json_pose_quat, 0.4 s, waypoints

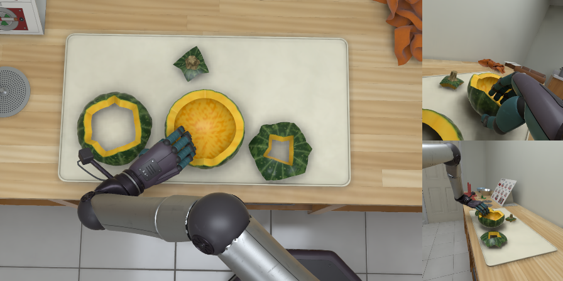R 484 369 67, 56 -27 -78, 36 -77 53, 37, tips 15 21 124, 21 75 126, 5 71 125, -12 69 122, -27 81 109. Base. Camera 246 274 1425, 17 1 -99, 3 -100 0
{"arm": {"position": [0.484, 0.369, 0.067], "rotation": [0.220, 0.908, 0.258, 0.245], "gripper": 0.037, "thumb": [0.015, 0.021, 0.124], "index": [0.021, 0.075, 0.126], "middle": [0.005, 0.071, 0.125], "ring": [-0.012, 0.069, 0.122], "little": [-0.027, 0.081, 0.109]}, "base": [0.000, 0.000, 0.000]}

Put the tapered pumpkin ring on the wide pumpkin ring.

{"arm": {"position": [0.485, 0.369, 0.068], "rotation": [0.221, 0.908, 0.258, 0.246], "gripper": 0.038, "thumb": [0.015, 0.020, 0.124], "index": [0.021, 0.074, 0.126], "middle": [0.004, 0.074, 0.125], "ring": [-0.012, 0.074, 0.122], "little": [-0.028, 0.075, 0.109]}}
